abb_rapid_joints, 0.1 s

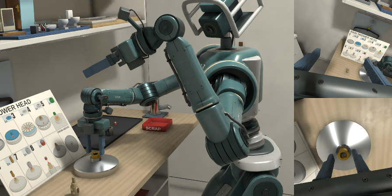R joints 68 -10 -60 57 -127 103 166, 513 79 73, 1 0 -100, -94 33 -1, 45. L joints 24 76 37 115 -92 89 13, 402 436 446, 88 -17 -44, -17 -98 3, 110. Torso joints 369. Base. Camera 201 1369 606, 8 -96 -25, -100 -7 -4
T_ROB_R: MoveAbsJ [68.4,-9.8,-60.4,57.1,-127.3,103.0,166.0], vmax, fine, tool0;
T_ROB_R: g_MoveTo 45.2;
T_ROB_L: MoveAbsJ [24.1,75.8,37.0,114.6,-92.1,89.0,12.6], vmax, fine, tool0;
T_ROB_L: g_MoveTo 110.0;
Set_torso [369.4];
Set_base [0.0,0.0,0.0];

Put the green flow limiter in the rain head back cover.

T_ROB_R: MoveAbsJ [69.6,-6.5,-59.6,61.7,-125.9,105.8,164.3], vmax, fine, tool0;
T_ROB_R: g_MoveTo 38.0;
T_ROB_L: MoveAbsJ [24.1,75.8,36.9,114.6,-92.1,88.9,12.7], vmax, fine, tool0;
Set_base [-0.1,-0.1,0.0];
